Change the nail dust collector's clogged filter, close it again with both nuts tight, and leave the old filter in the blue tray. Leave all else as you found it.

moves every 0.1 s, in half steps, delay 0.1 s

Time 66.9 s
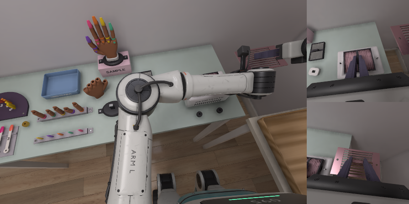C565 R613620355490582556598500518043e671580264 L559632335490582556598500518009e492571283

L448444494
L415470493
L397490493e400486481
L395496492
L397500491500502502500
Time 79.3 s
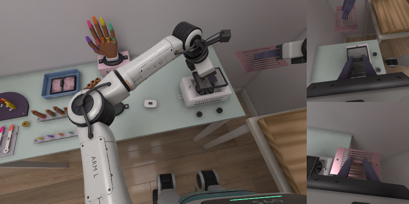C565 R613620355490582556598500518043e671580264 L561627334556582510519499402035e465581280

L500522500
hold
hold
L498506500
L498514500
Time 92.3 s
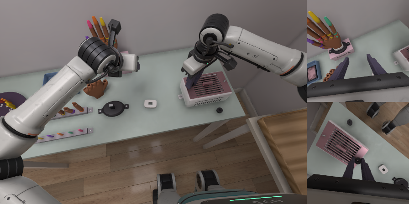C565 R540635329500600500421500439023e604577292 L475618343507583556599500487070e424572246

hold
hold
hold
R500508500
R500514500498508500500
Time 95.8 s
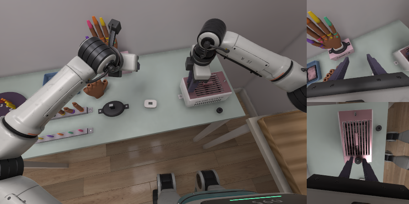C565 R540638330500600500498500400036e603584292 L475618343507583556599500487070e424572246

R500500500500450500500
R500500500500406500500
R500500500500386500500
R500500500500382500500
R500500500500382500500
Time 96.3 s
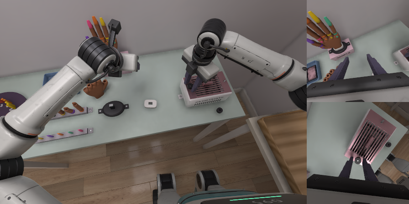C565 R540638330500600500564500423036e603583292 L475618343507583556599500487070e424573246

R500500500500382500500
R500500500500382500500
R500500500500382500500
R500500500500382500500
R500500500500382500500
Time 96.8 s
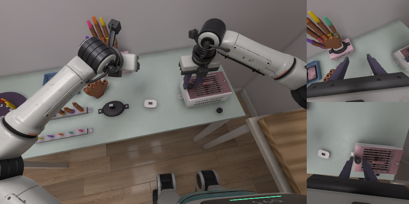C565 R540638330500600500597500524036e604581292 L475618343507583556599500487070e424573246

R500500500500382500500
R500500500500382500500
R500500500500382500500
R500500500500382500500
R500500500500382500500
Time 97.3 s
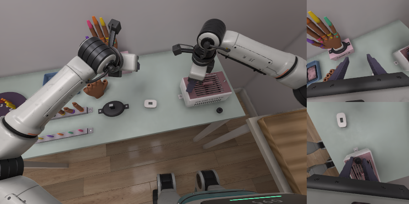C565 R540638329500600500520500598036e604580292 L475618343507583556599500487070e424573246

R500500502500384500500
R500500500500384500500
R500500500498382500500
R500500500500382500500
R500500500500382500500
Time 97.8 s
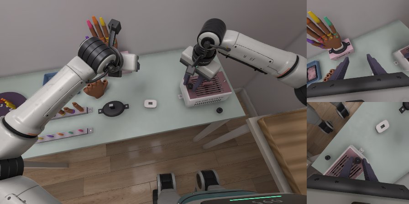C565 R540638330500600500421500561036e604579292 L475618343507583556599500487070e424573246

R502500500500382500500
R500500500500390500464
R500500500500432500500
R500500500500476498500
hold
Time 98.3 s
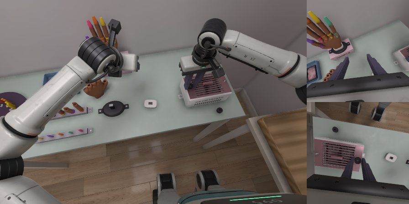C565 R540638330500600500402500479025e604578292 L475618343507583556599500487070e424573246

hold
hold
R500500500500550500500
R500500500500600500500
R500500500500616500500e500510502
R500500500500618500500
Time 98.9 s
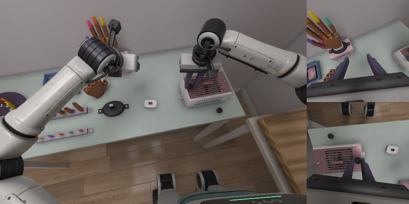C565 R540638330500600500401500516024e604578292 L475618343507583556599500487070e424573246

R500500500500618500500
R500500500500618500500
R500500500500618500500
R500500500500618500500
R500500500500618500500
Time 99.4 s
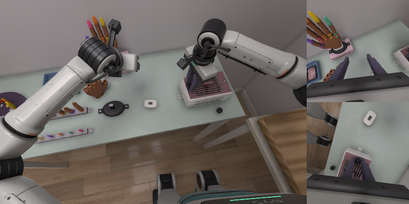C565 R540638330500600500471500596024e604580292 L475618343507583556599500487070e424572246

R500500500500618500500
R500500500500618500500
R500500500500618500500
R500500500500618500500
R500500500500618500500
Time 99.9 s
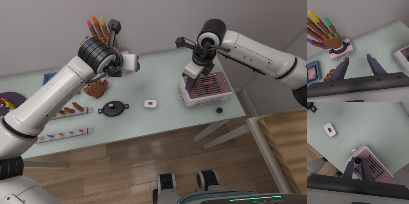C565 R540638330500600500574500567024e604581292 L475618343507583556599500487070e424572246

R500500500500618500500
R500500502500618500500
R500500502500618500500e496510499
R500500500500618500500
R500500500500618500500
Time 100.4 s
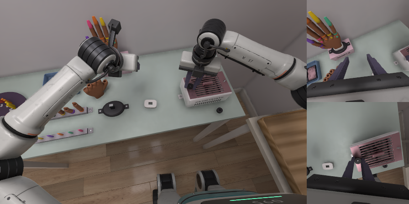C565 R540638329500600500593500463024e604582292 L475617343507582556599500487070e424572246

R500502500500618500500
R500502500500618500500
R500502500500610500512
R500502500500568500500
R500500500500524500500
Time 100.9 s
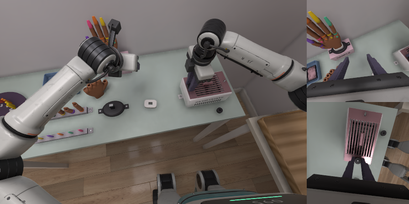C565 R540639330500600500509500400024e603584292 L475618343507583556599500487070e424572246

hold
hold
hold
R500500500500492500500
R500500500500450500500
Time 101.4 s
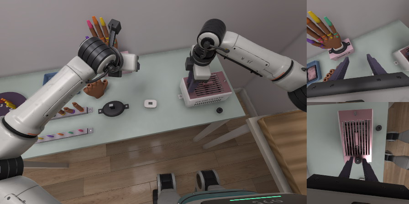C565 R540639330500600500498500400036e603584292 L475618343507583556599500487070e424572246

R500500500500406500500
R500500500500386500500
R500500500500382500500
R500500502500382500500
R500500502500382500500
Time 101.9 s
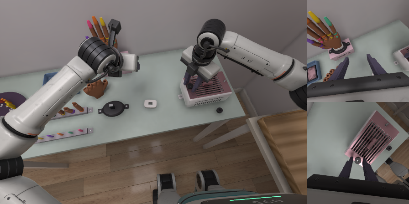C565 R540639329500600500572500431036e603582292 L475618343507583556599500487070e424572246

R500500500500382500500
R500500498500382500500
R500500500500382500500
R500500500500382502500
R500500500500382502500
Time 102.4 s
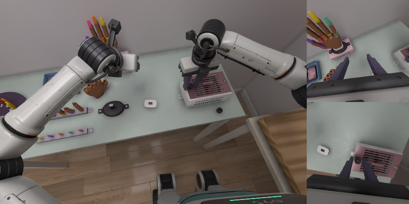C565 R540639330501600500594499535036e604581292 L475618343507583556599500487070e424572246

R500500500500382500500
R500500500500382500500
R500500500500382500500
R502500500500384500500
R500500500500384500500
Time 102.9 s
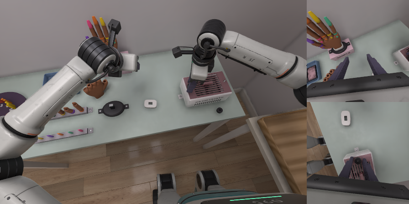C565 R540639330500600500509500600036e604580292 L475618343507583556599500487070e424572246

R500500500500382500500
R500500500500382500500
R500500500500382500500
R500500500500382500500
R500500500500382500500
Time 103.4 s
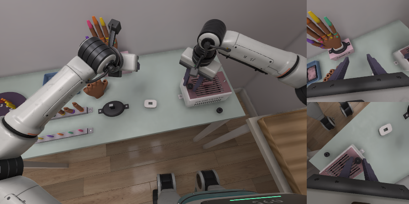C565 R540639330500600500414500552036e604579292 L475618343507583556599500487070e424572246

R500500500500390500464
R500500500500432500500
hold
R500500500500496498500
hold
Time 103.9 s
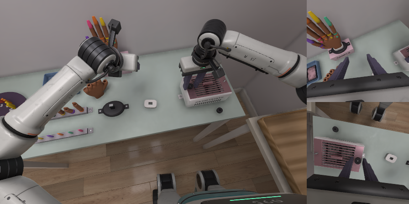C565 R540639330500600500402500479035e605578292 L475618343507583556599500487070e424572246

R500500500500500500500
R500500500500510500500
R500500500500550500500e498510502
R500500500500594500500
R500500500500614500500
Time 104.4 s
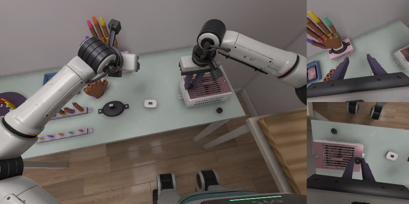C565 R540639330500600500400500495025e604579292 L475618343507583556599500487070e424572246

R500500500500618500500
R500500500500618500500
R500500500500618500500
R500500500500618500500
R500500500500618500500
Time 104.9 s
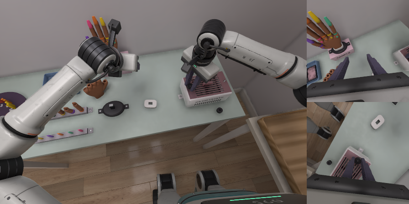C565 R540639330500600500451500587025e604580292 L475618343507583556599500487070e424572246

R500500500500618500500
R500500500500618500500
R500500500500618500500
R500500500500618500500
R500500500500618500500
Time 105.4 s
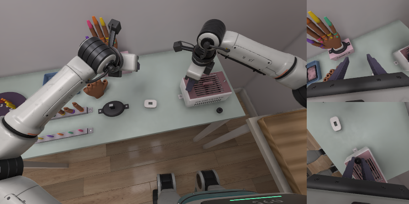C565 R540639330500600500557500582025e604581292 L475618343507583556599500487070e424572246

R500500500500618500500
R500500500500618500500
R500500500500618500500e498510500
R500500500500618500500
R500500500500618500500
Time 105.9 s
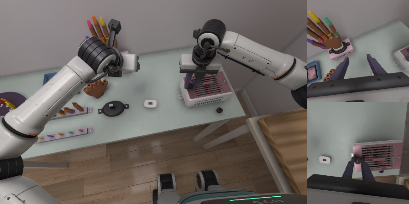C565 R540639330500600500599500484025e604582292 L475618343507583556599500487070e424572246

R500500500500618500500
R500500500500618500500
R500500500500618500500
R500500500500610500511
R500500500500568500500
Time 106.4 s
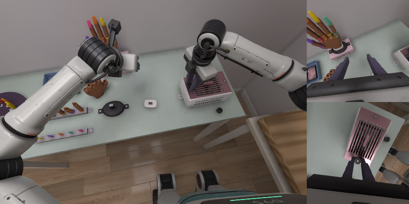C565 R540639330500600500528500404025e604583292 L475618343507583556599500487070e424572246

R500500500500524500500
hold
hold
hold
R500500500500450500500
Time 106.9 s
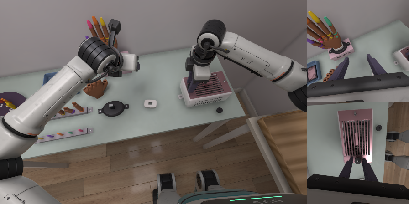C565 R540639330500600500498500400036e603584292 L475618343507583556599500487070e424572246

R500500500500400500500
R500500502500384500500
R500500500500382500500
R500500500500382500500
R500500500500382500500
